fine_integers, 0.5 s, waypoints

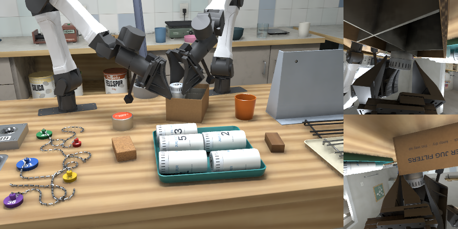R 276 8 84, 47 76 -45, -86 52 -1, 2. L 262 47 99, 20 -76 -62, 97 24 1, 66. Camera 1230 -277 426, -89 27 -38, 30 95 -1
27568,795,8397,-10340,18188,6280,198,26186,4744,9925,14374,18346,-6910,6636

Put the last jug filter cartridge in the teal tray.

27557,785,8397,-10344,18189,6285,0,26178,4777,9765,14316,18392,-6896,4939
